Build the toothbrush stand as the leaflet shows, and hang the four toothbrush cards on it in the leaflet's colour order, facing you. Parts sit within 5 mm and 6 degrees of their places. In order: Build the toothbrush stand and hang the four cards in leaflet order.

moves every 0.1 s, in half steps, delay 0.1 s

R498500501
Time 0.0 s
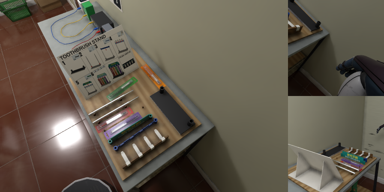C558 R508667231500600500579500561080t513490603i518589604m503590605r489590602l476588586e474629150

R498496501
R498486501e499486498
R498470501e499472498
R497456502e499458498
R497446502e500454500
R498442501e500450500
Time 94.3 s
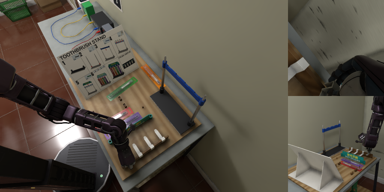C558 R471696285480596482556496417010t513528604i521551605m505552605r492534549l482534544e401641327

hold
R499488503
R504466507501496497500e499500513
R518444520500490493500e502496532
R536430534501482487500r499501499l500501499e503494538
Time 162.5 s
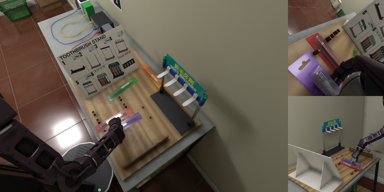C558 R452711332517598512444500583027t512518604i520562605m505553605r492534556l482533550e433628264

Rt501505499i500497500m500499499
Rt501514497i500493499m499496498r500500498l500500498
Rt502521494i499490498m499493496
Rt501520495i499491498m499491496r499500497l501500498
Rt502520494i499489497m500489495l501500498
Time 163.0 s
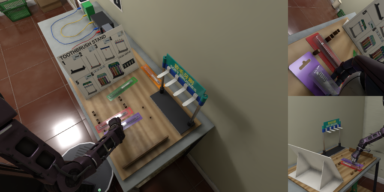C558 R452711332517598512444500583023t512521604i520561605m505553605r492534553l482533548e433628264

Rr500500498
R498496501r500500498l500500498
R498488501m499490496r500500498l500500498
R498474501
R498460501r500500498l500501498
R498462501
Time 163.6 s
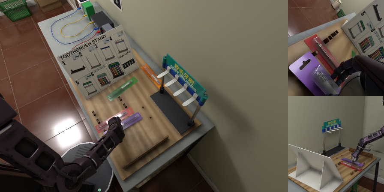C558 R452707332517598512444500583022t512521604i520561605m505552605r492534550l482533545e434626261

R498478501
Rr500501498l500501499
R499498503
hold
R498494501
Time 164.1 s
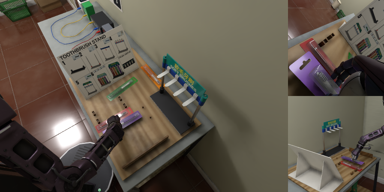C558 R452704332517598512444500583022t512521604i520561605m505552605r492535548l482535543e435625260

R497474499
R495450496r500501499l500500499
R492420491
R488398486502500499500e512450445
R487382484502502499500e507444441
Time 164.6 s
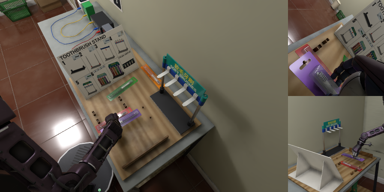C558 R451690330517598512444500583022t512521604i520561605m505552605r492536547l481535543e437618252

R493382486504508499500
R507396493509518499500
R521416503516530499500
R531440511521536499500
R536454515521538499500
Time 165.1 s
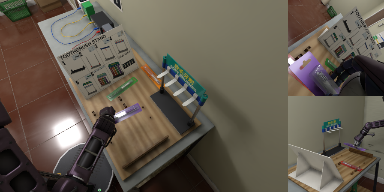C558 R453668329520596518459492591022t512521604i520561605m505552605r492536547l481535542e434610242

R536462515519538497500
R537464516519538497500
R534464516519538497500
R534466516519538497500
R534466516519538497500
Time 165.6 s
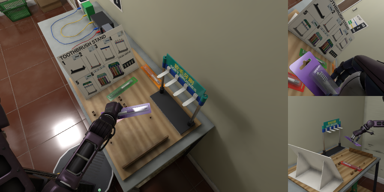C558 R463659332529593525488478597022t512521604i520561605m505552605r492536547l481535542e423616242

R536468515521538499500
R535472513521538499500
R536474512523538499500e445548540
R535478510524536501500e454542539
R536480508525536502500e469528530
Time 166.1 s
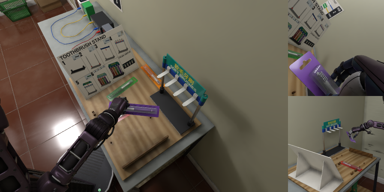C558 R472652335537587531517460590022t512521604i520561605m505552605r492536547l481535542e411626249

R535484506524534504500e484516520
R537488505525534505500e482518524
R535492503528532506500
R534496501529530505500
R532500498530530506500
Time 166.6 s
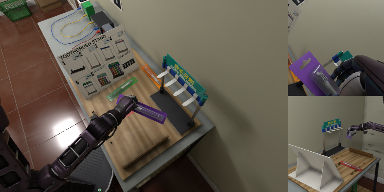C558 R481650336542582539542444572022t512521604i520561605m505552605r492536547l481535542e406631256

R531504496532528508500
R530508495532528508500
R530510495533526510500
R527512494533526510500
R526514493533524510500
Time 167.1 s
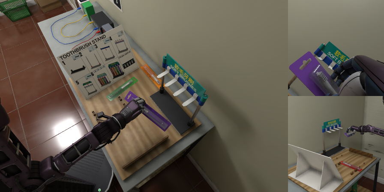C558 R488651334546573550560433544022t512521604i520561605m505552605r492536547l481535542e401636264

R525514491533524510500
R523514492533524510500
R524516494534524511500
R524516494534524511500
R524514494535524510500
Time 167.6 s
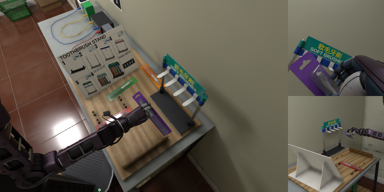C558 R495654333550563560571431512022t512521604i520561605m505552605r492536547l481535542e399638270

R523514492534524509500
R523514495533524510500
R523514495533524510500
R523514495534524511500
R524514494534524511500
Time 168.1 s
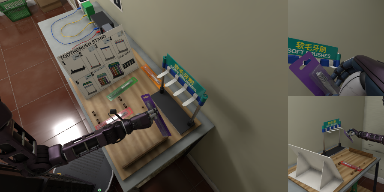C558 R501657331558549565576439479022t512521604i520561605m505552605r492536547l481535542e399640278

R524514494534524511500
R523514495533524510500
R523516495533524510500e511506538
R524516494534524511500e513504539
R524514494534524511500
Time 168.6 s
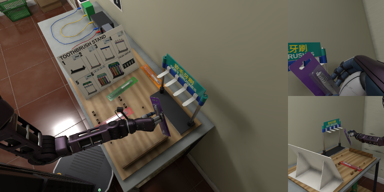C558 R508661329566537565574456449022t512521604i520561605m505552605r492536547l481535542e401642288

R526514493534524511500
R524516494533524510500
R526516495530522509500
R517510496522516507500
Rt502518495i498488497
